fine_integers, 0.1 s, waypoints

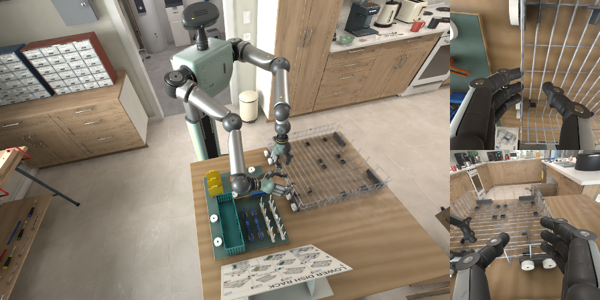R 734 -205 180, 58 77 -27, 80 -60 1, 48, tips 0 -33 145, 23 31 146, 0 32 147, -23 32 147. L 632 -72 101, 17 -13 -98, 61 79 0, 29, tips 0 37 148, 23 -12 145, 0 -10 145, -23 -12 145. Base. Camera 914 -732 1014, -49 45 -75, 75 66 -10
73384,-20476,17999,-19225,-9708,-14595,4792,0,-3346,14490,2303,3141,14630,0,3216,14668,-2303,3180,14696,63219,-7246,10135,9426,27827,-1036,2917,0,3713,14830,2303,-1178,14532,0,-974,14468,-2303,-1176,14507,0,0,0

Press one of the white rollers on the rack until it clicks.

73438,-20476,17958,-19234,-9703,-14587,4849,0,-3364,14484,2303,3126,14637,0,3233,14664,-2303,3166,14696,63291,-7323,11220,9454,27906,-1049,3153,0,2013,14530,2303,-1878,14632,0,-1812,14638,-2303,-1903,14674,-8,-18,2
